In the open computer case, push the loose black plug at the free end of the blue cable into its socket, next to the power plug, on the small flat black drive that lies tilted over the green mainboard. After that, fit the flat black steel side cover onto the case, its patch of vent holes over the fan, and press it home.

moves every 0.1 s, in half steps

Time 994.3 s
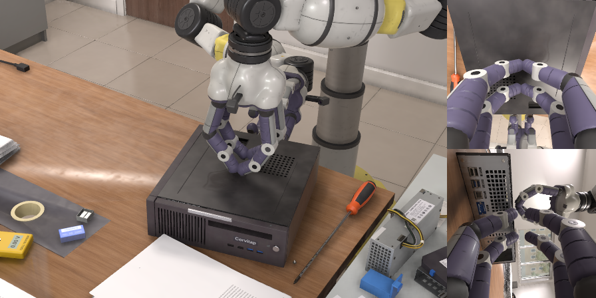C534 R527706590468489406504401511014t530480734i529520734m471520734r471481735e483721763 L513702545499600499405499533000t530512731i529493731m471490731r471509731e618635599

L498518501t500490495i500518491m500518491r500482491
L498514501t500495497i500510495m500510495r500490495
L500512500t500501499i500501499m500501499r500499499
L500514500t500493497i500511495m500512495r500488495
L500518500t500481492i500527486m500528486r500472486
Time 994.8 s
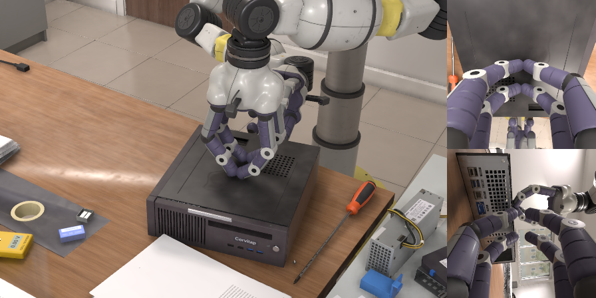C534 R527706590468489406504401511014t530480734i529520734m471520734r471481735e483721763 L512704546500600499405500532000t530513730i529492731m471489731r471510731e617636599

L502524499t500474488i500536480m500537480r500463480
L503528500t500474488i500536480
L504532499502498499500i500537480m500538481r500463481
L504538499
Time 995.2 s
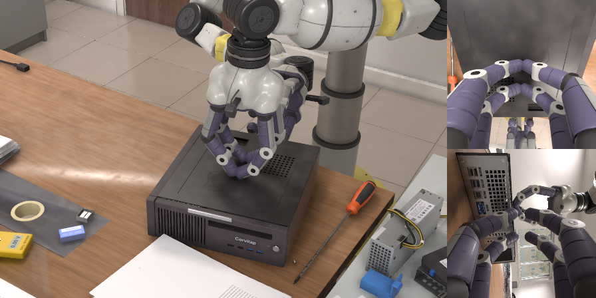C534 R527705590468489406504401511014t530480734i529520734m471520734r471481735e483721763 L512704546499600499405499533000t530511731i529493731m471489730r471508731e617636599

Lt500474488i500538479m500539480r500463480
L503540500t500473488r500462480
Le498524504
Li500539479m500540480
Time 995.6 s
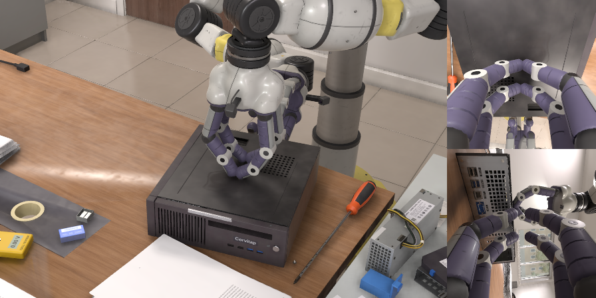C534 R527705590468488406504401511014t530480734i529520734m471520734r471481735e483721763 L512704546499600500405499533000t530511732i529492732m471489731r471507731e617636600

Lr500462479
Lt500473487
L504542499i500540478m500541479
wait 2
L504532499t500472487
L504520499
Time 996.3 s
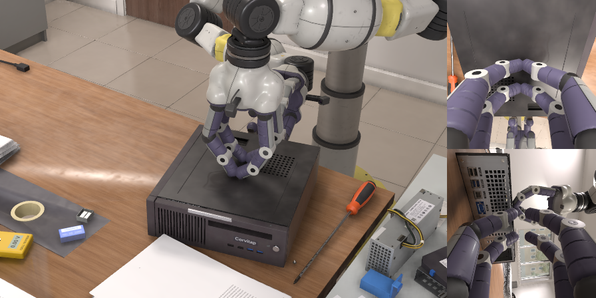C534 R527705590468489406504401511014t530480734i529520734m471520734r471481735e483721763 L512704546499600500405499533000t530511732i529493732m471490732r471508732e616636600

L505508496r500460478
L505494493
L505480481497500500500
L503468469494500502500i500541476
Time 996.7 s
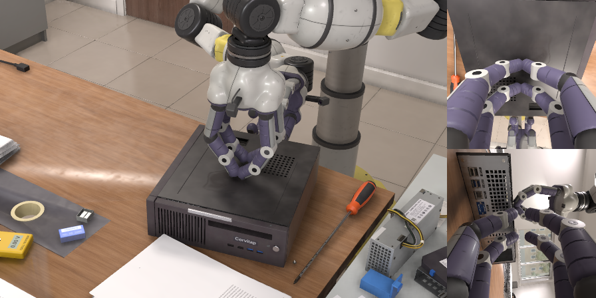C534 R527706590468489406504401511014t530480734i529520734m471520734r471481735e483721763 L513702544499600499405500533000t530511733i529492733m471490733r471508733e616635599

L504468455490500503500m500541477
L504478439484500506500
L502488428475500508500
L500494419469500510500
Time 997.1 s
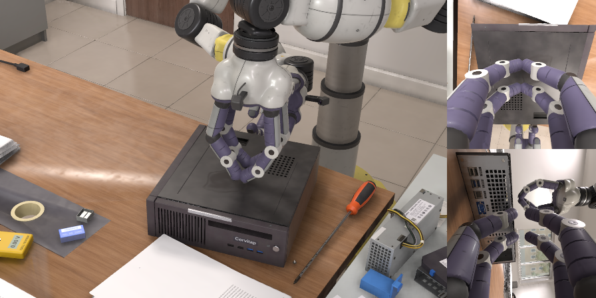C534 R527706590468489406504401511014t530480734i529520734m471520734r471481735e483721763 L513696530496599488405500532000t530511733i529492733m471490733r471508733e619631598

L499498418468500511500
L499502415469500513500t500474486i500539477m500539478r500462478
L498502416467500514500t500480489i500531483m500531483r500469483
L498502423469500513500t500486492i500523488m500523488r500477488
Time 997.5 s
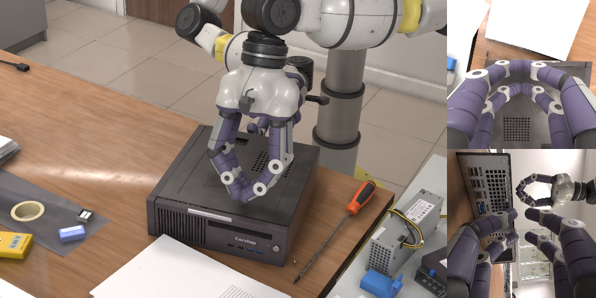C534 R527706590468489406504401511014t530480734i529520734m471520734r471481735e483721763 L513696511489594467405500532000t530511733i529492733m471490733r471508733e625632595

L498506439475500511500t500492496i500515493m500515493r500486493e534526490
L500510453481500508500t500498498i500506497m500506497r500494497
L500514472487502506500t500502500i500499500m500499500r500501500
L498514486490502503500i500498500
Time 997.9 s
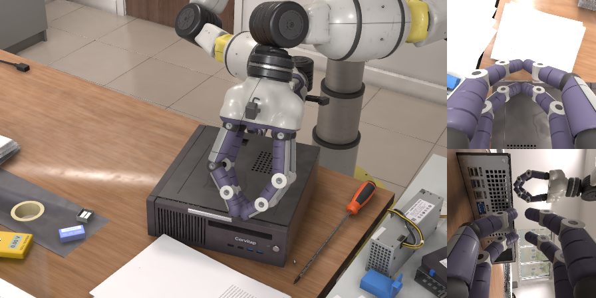C534 R527706590468489406504401511014t530480734i529520734m471520734r471481735e483721763 L513698500485588455405500532000t530514733i529492733m471488734r471510734e629636594

L497514497t500501500i500499500r500500499
L498516501t500498499i500503498m500504498r500496498
L501512502t500486494i500520490m500520490r500480490
L503506503t500476487i500534480m500534480r500466480
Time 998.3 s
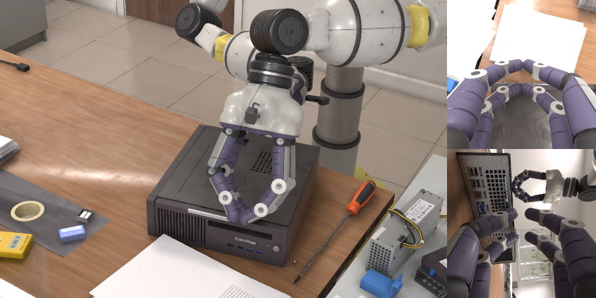C534 R527706590468489406504401511014t530480734i529520734m471520734r471481735e483721763 L512700500484587452405500532000t530513733i529492732m471489733r471510733e630638594

Lt500479488i500531482m500532482r500469481
Lt500485492i500522488m500523488r500477488
Lt500492496i500514493m500514493r500486493
Lt500498498i500506497m500506497r500494497
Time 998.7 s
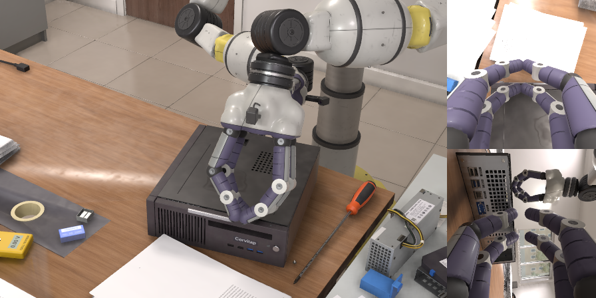C534 R527706590468489406504401511014t530480734i529520734m471520734r471481735e483721763 L513700500484586452405500533000t530513732i529493732m471489732r471509732e631638594

Lt500503500i500497501m500498500r500503500
Lt500504501i500495502m500496501r500504501
hold
Lt500491497i500512495m500510495r500489495
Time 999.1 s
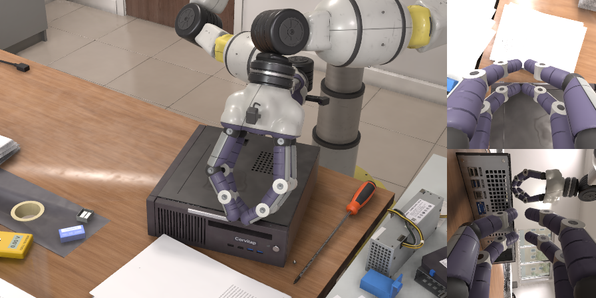C534 R527706590468489406504401511014t530480734i529520734m471520734r471481735e483721763 L513700500484586453405500533002t530517733i529489733m471486732r471512732e631638594

L500502500t500479491i500529485m500528486r500472486
Lt500473487i500537478m500536479r500464479
Lt500479489i500530482m500529483r500471483
Lt500486493i500522488m500521489r500479489
Lt500492496i500514493m500513494r500487494
Lt500498498i500506497m500505498r500495498
Lt500504500i500497501m500498501r500503501
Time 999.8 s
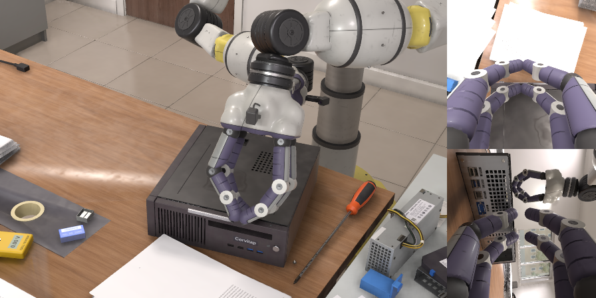C534 R527706590468489406504401511014t530480734i529520734m471520734r471481735e483721763 L513701500484586452405500533000t530513731i529492732m471489731r471509731e631638594

Lt500505501i500495502m500496502r500505502
hold
Lt500494498i500508496m500507497r500493497
Lt500480492i500526487m500525488r500475488
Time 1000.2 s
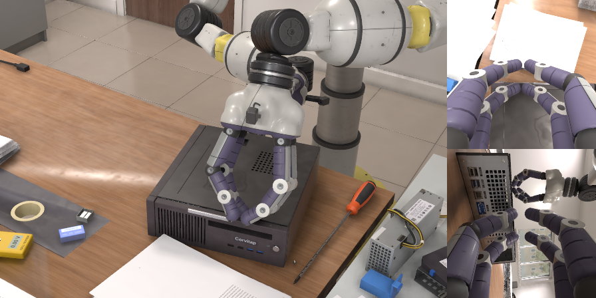C534 R527706590468489406504401511014t530480734i529520734m471520734r471481735e483721763 L513700500484586453405500533000t530516732i529490732m471487732r471512732e631638594

Lt500471487i500538478m500537479r500463479
Lt500478490i500531483m500530483r500470483
Lt500485493i500523488m500522489r500478489
Lt500491495i500515492m500514493r500486493
L501500502t500497498i500507497m500506497r500494497
Lt500503501i500499501m500498501r500502501
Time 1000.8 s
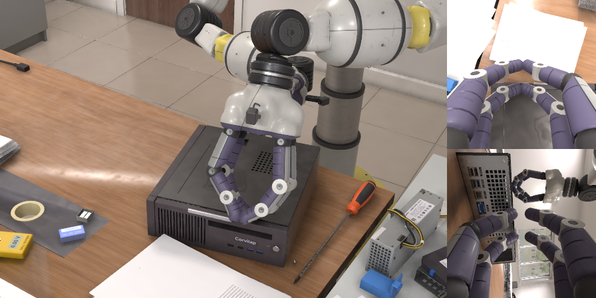C534 R527706590468489406504401511014t530480734i529520734m471520734r471481735e483721763 L513700500484586452405500533000t530513731i529492731m471489731r471509731e631638593

L501500502t500505501i500495502m500495502r500505502
L500502503t500504501m500496502r500504502
L500502503t500495498i500506497m500506498r500494498
L501502504t500482493i500525488m500524489r500477489
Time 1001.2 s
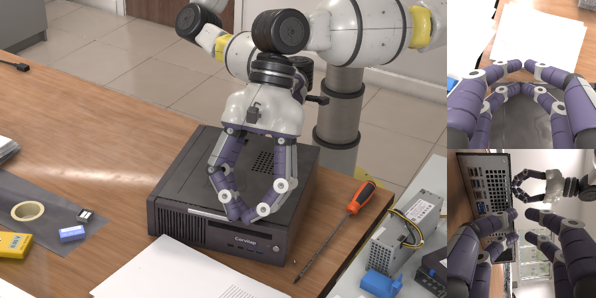C534 R527706590468489406504401511014t530480734i529520734m471520734r471481735e483721763 L513700501484586452405500533000t530516732i529490732m471487732r471512732e632638593

Lt500472487i500538478m500538479r500462479
Lt500477489i500532482m500532482r500468482
Lt500484492i500524487m500524487r500476487
Lt500491495i500516492m500516492r500485492
Lt500496498i500508497m500508497r500493497
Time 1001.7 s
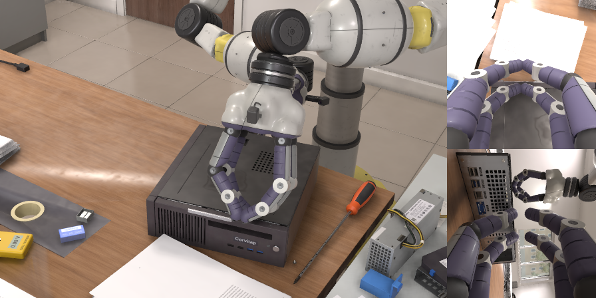C534 R527706590468489406504401511014t530480734i529520734m471520734r471481735e483721763 L513701501484586452405500533000t530512731i529493731m471489731r471509731e632639593

Lt500502500i500499500m500499500r500501500
Lt500505501i500495502m500495502r500505502
Lt500504501
Lt500500501i500500501m500499501r500501501
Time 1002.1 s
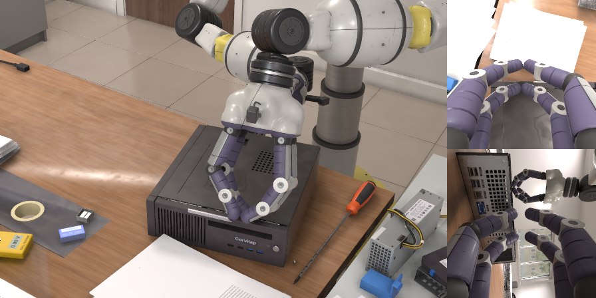C534 R527706590468489406504401511014t530480734i529520734m471520734r471481735e484721763 L513700501484586452405500533001t530516732i529490732m471487732r471512732e632639593

Lt500486495i500519492m500517492r500483492
Lt500474489i500534482m500533483r500467483
Lt500475488i500534480m500534481r500466481
Lt500482491i500526486m500526487r500474487
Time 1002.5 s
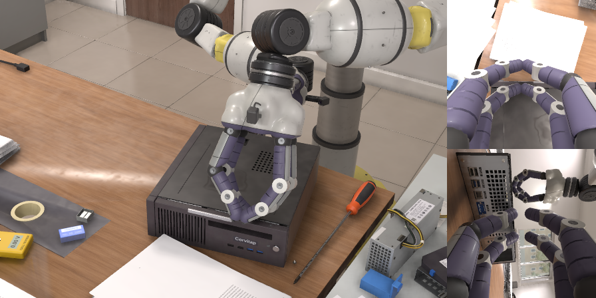C534 R527706590468489406504401511014t530480734i529520734m471520734r471481735e483721763 L513701501484586452405500533000t530512732i529493732m471490731r471509731e632639593

Lt500489495i500518491m500517492r500483492
Lt500495497i500510495m500509496r500491496
Lt500501499i500501499m500501500r500499500
Lt500505501i500495502m500495502r500505502
Lm500496502
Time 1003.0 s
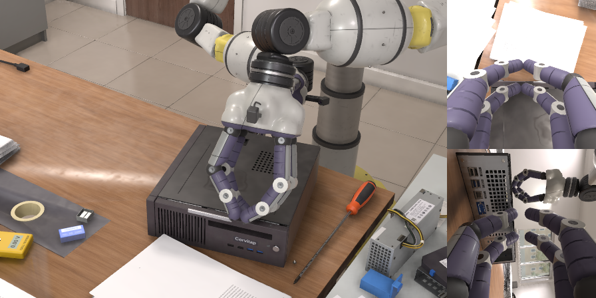C534 R527706590468489406504401511014t530480734i529520734m471520734r471481735e483721763 L513700501484586453405500533000t530516732i529490733m471487732r471511732e632639593

hold
Lt500489496i500515493m500514494r500486494
Lt500477490i500531483m500530485r500470485
Lt500473487i500537478m500537479r500463479
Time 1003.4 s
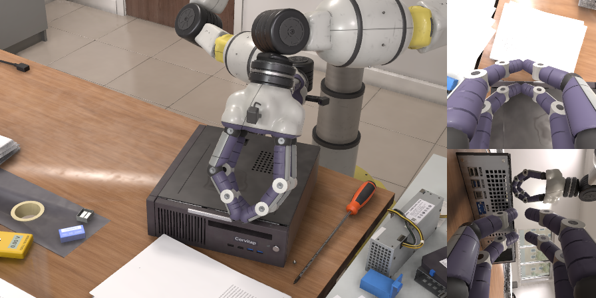C534 R527706590468489406504401511014t530480734i529520734m471520734r471481735e484721763 L513701501484587453405500533000t530512731i529493731m471490731r471509731e632639593

Lt500481490i500528484m500529484r500471484
Lt500487493i500521489m500520489r500480489
Lt500493496i500513494m500512494r500488494
Lt500499499i500504498m500504498r500496498
Lt500505501i500495502m500496502r500504502
Lm500496502r500505502
Lt500503501
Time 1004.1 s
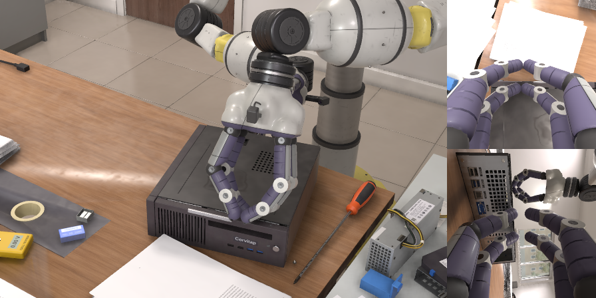C534 R527706590468489406504401511014t530480734i529520734m471520734r471481735e483721763 L513700501484586452405500533001t530516732i529489733m471487732r471512732e632639593

Lt500490496i500514493m500514494r500486494
Lt500478491i500531484m500530485r500470485
Lt500474487i500536479m500536479r500463479
Lt500481490i500528484m500528484r500471484
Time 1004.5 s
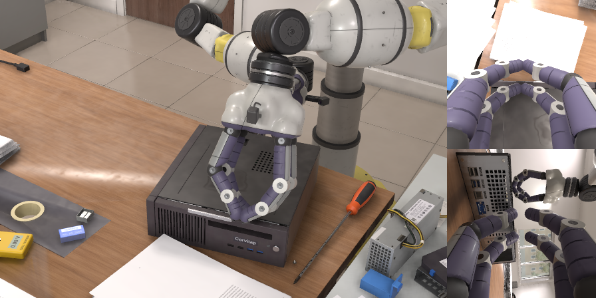C534 R527706590468489406504401511014t530480734i529520734m471520734r471481735e484721763 L513701501484586452405500533000t530512731i529493731m471490731r471509731e632639593

Lt500487494i500520490m500520490r500480490
Lt500493497i500512494m500512494r500488494
Lt500499499i500504498m500504498r500496498
Lt500505501i500495502m500496501r500504501
Lm500496502r500504502
Lt500503501i500496502
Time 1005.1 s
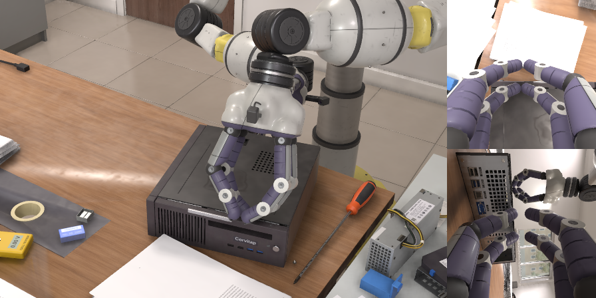C534 R527706590468489406504401511014t530480734i529520734m471520734r471481735e483721763 L513700501484586453405500533003t530517732i529489733m471486732r471512732e632639593

Lt500490496i500514494m500514494r500487494
R499502498 L497500497t500478491i500531484m500530485r500470485
R499504496e495496494 L495494494t500474487i500537478m500537479r500463479
R499506496 L486490499t500480490i500529483m500530483r500470483
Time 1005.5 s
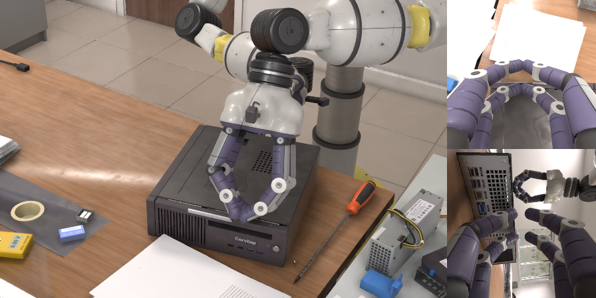C534 R527706590468488406504401511014t530480734i529520734m471520734r471481735e483721763 L512700500484587453405500533000t530512731i529493731m471490731r471509731e631638593

R499506496 L477492504t500486494i500522489m500522489r500478489
L462496511t500492496i500514493m500514493r500487493
L449498517t500498499i500505498m500505498r500495498
L441500520t500504501i500497501m500498501r500503501
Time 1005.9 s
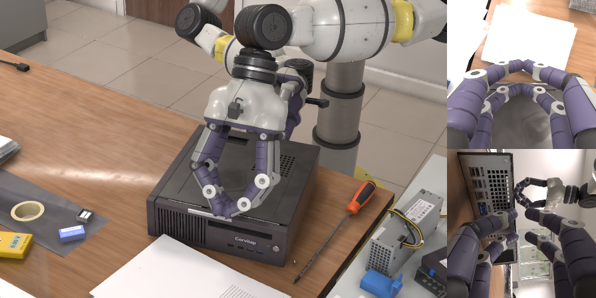C534 R527707589468488406504401511014t530480734i529520734m471520734r471481735e483720762 L503699503484587453405500533000t530513731i529492732m471489731r471510731e623636597

R500502500 L440498522t500505502i500495502m500495502r500504502
R500502500502498499500 L449500519
L457502517t500493497i500510496m500510496r500489496
L471506512t500479491i500528486m500528486r500472486
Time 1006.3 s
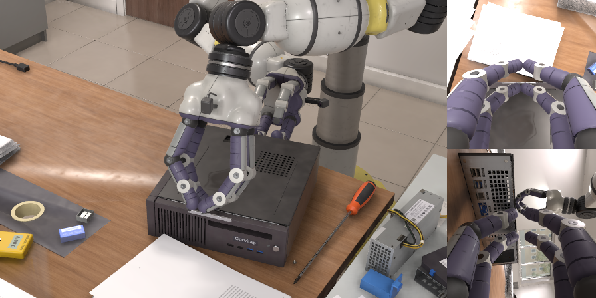C534 R527707589468489406503401510014t530480734i529520734m471520734r471481735e483720762 L492699507484587453405500532000t530514731i529493732m471488731r471509731e610634603

L485508504t500472487i500538478m500538479r500463478
L495506504t500478490i500530483m500531483r500470483
L500504503t500485493i500522488m500522488r500478488
L501502504t500492496i500514493m500514493r500486493
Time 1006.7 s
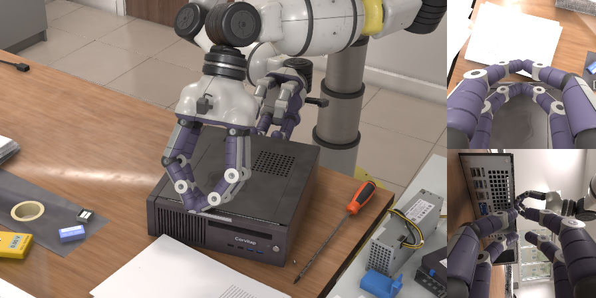C534 R527707589468489406503401510014t530480734i529520734m471520734r471481735e483720763 L491700508484586452405500532000t530512731i529493731m471490731r471509731e609634604

Lt500498498i500506497m500506497r500494497
L503502503t500504501i500498501m500498501r500503501
Lt500505501i500495502m500496502r500505502
L501500504
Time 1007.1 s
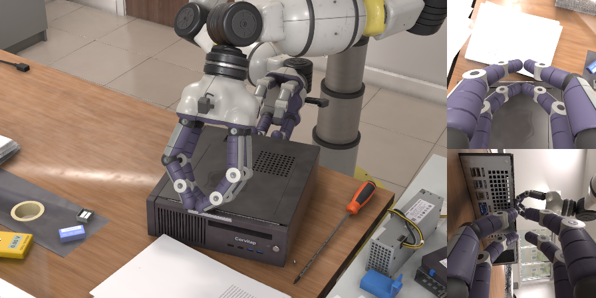C534 R527707589468489406503401510014t530480734i529520734m471520734r471481735e483720763 L492700508484586452405500533002t530517732i529489733m471487732r471512732e610635603

Lt500492497i500510496m500509496r500491496
L500502503t500479492i500528486m500526487r500474487
Lt500472487i500538478m500537479r500463478
Lt500479490i500531483m500529484r500470483
Lt500486493i500523488m500521489r500478489
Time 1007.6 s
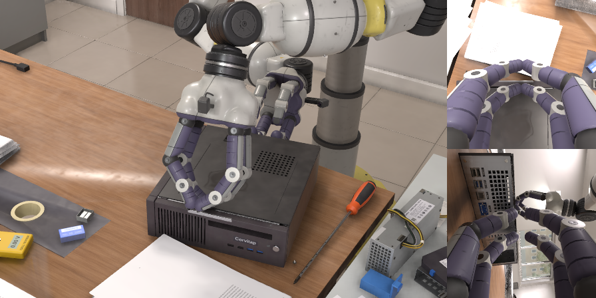C534 R527707589468489406503401510014t530480734i529520734m471520734r471481735e483720763 L492700509484586452405500533000t530512731i529492732m471490731r471509731e610635603

Lt500492496i500515493m500512494r500487494
Lt500498499i500507497m500505498r500494498
Lt500503501i500498501m500497501r500502501
Lt500505501i500495502m500495502r500505502
Lr500504502
Lt500494498i500508496m500508497r500493497
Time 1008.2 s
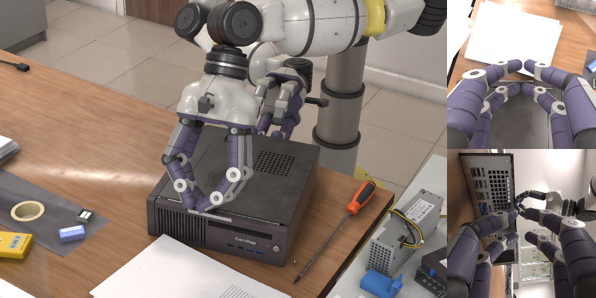C534 R527707589468489406503401510014t530480734i529520734m471520734r471481735e483720763 L492700509484586452405500533003t530517732i529489733m471486732r471512732e610635603

Lt500480492i500526487m500525488r500475488
Lt500472487i500539478m500538479r500462478
Lt500477488i500533481m500532482r500467481
Lt500484492i500525487m500524488r500476487
Lt500490495i500517492m500516492r500484492
Lt500496497i500509496m500508496r500492496
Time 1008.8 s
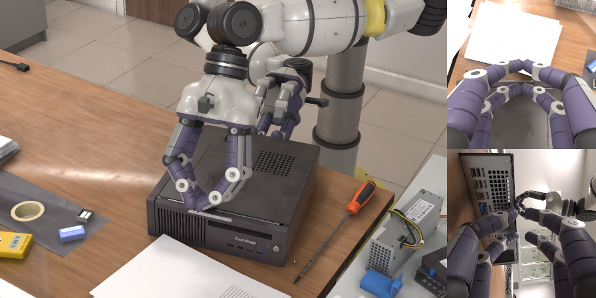C534 R527707589468489406503401510014t530480734i529520734m471520734r471481735e483720763 L492700509484586452405500533000t530512731i529493732m471489731r471509731e610635603

Lt500502500i500501500m500499500r500501500
Lt500505501i500495502m500495502r500505502
Lm500496502r500504502
Lt500501501i500498501m500499501r500501501
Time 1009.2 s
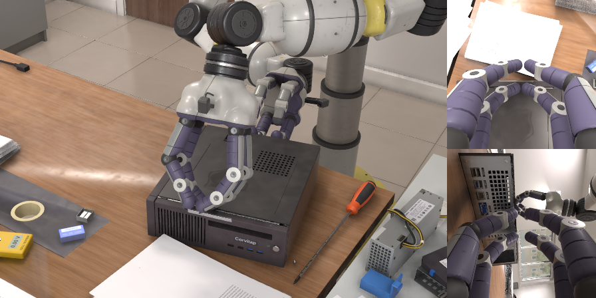C534 R527707589468489406503401510014t530480734i529520734m471520734r471481735e483720763 L492700509484586452405500533003t530517732i529489733m471486732r471512732e610635603

Lt500487495i500517492m500518492r500483492
Lt500475489i500533482m500534483r500467483
L500502500t500475487i500535479m500536480r500464479
Lt500482491i500526485m500527486r500473485
Lt500489494i500518490m500518491r500481490
Lt500495497i500510495m500510495r500489495
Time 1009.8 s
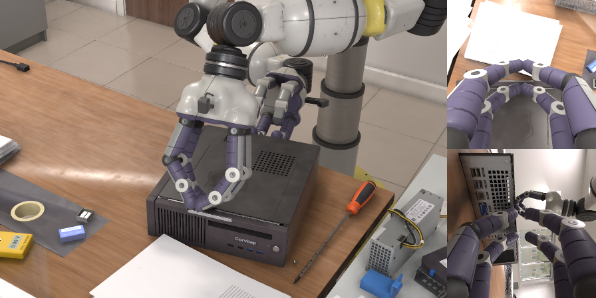C534 R527707589468489406503401510014t530480734i529520734m471520734r471481735e483720763 L492701509484586452405500533000t530512731i529493731m471490731r471509731e610635603

Lt500500499i500502499m500502499r500497499
Lt500505502i500494503m500495502r500505502
hold
Lt500502501i500498501m500499501r500502501
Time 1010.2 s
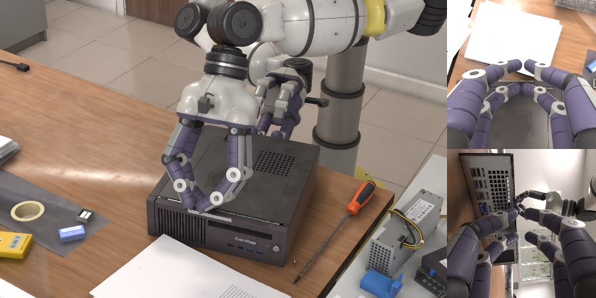C534 R527707589468489406503401510014t530480734i529520734m471520734r471481735e483720763 L492701509484586452405500533004t530517733i529488734m471486732r471512732e610635603

Lt500487494i500518491m500517492r500483492
Lt500475489i500534481m500533483r500467483
Lt500475487i500535479m500535479r500464479
Lt500482492i500526486m500527486r500473486
Lt500489495i500518491m500519491r500481491
Lt500495497i500510495m500510495r500489495
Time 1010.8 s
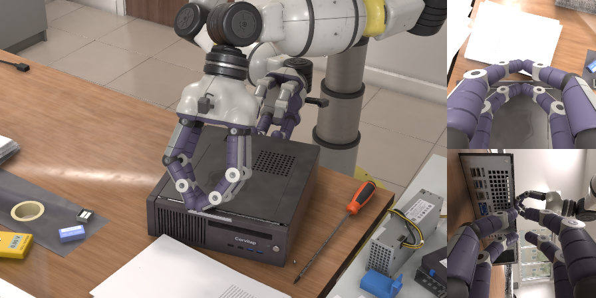C534 R527707589468489406503401510014t530480734i529520734m471520734r471481735e483720763 L492701509484586452405500533000t530512731i529493731m471490731r471509731e610635603

Lt500501500i500502499m500502499r500498499
Lt500505502i500494503m500495502r500505502
hold
Lt500502500i500498501m500499501r500502501
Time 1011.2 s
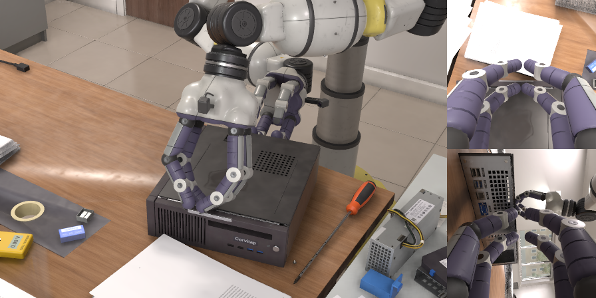C534 R527707589468489406503401510014t530480734i529520734m471520734r471481735e483720763 L492701509484586452405500533004t530517733i529488734m471486732r471512732e610635603

Lt500487494i500518491m500517492r500483492
Lt500475489i500534481m500533483r500467483
Lt500475488i500535479m500535480r500464479
Lt500483492i500527486m500527486r500473486
Lt500489495i500519491m500519491r500482491
Lt500495497i500511495m500511495r500490495
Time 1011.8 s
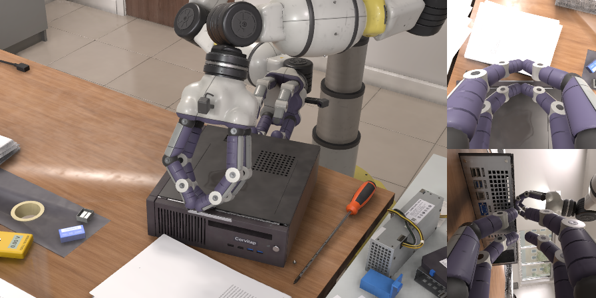C534 R527707589468489406503401510014t530480734i529520734m471520734r471481735e483720763 L492701509484586452405500533000t530512731i529492732m471489731r471509731e610635603

Lt500501500i500502499m500502499r500498499
Lt500506502i500495502m500495502r500505502
hold
Lt500502501i500498501m500499501r500502501
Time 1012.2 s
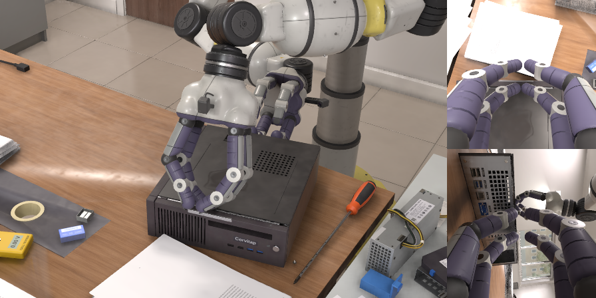C534 R527707589468489406503401510014t530480734i529520734m471520734r471481735e483720763 L492701509484586452405500533004t530518733i529488733m471486732r471512732e610635603

Lt500487495i500517492m500517493r500483493
Lt500475489i500534482m500533483r500467483
Lt500475487i500535479m500536480r500464479
Lt500482491i500526485m500527485r500473485
Lt500488494i500518490m500519490r500481490
Lt500494497i500510495m500511495r500489495
Lt500500499i500502500m500502499r500498499
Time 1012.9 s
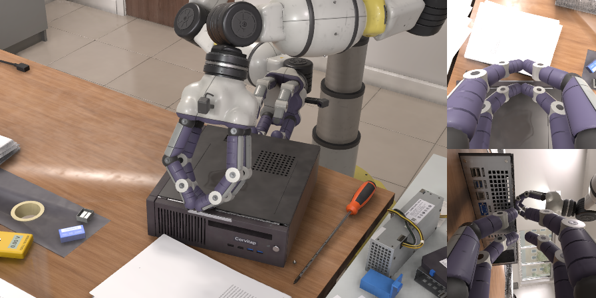C534 R527707589468489406503401510014t530480734i529520734m471520734r471481735e483720763 L492701509484586452405500533000t530513731i529493731m471489731r471509731e610635603

Lt500505502i500495503m500495502r500505502
L500498500
R499500498 L500492500t500503501
R499500496 L500484500t500491496i500513494m500513495r500487495
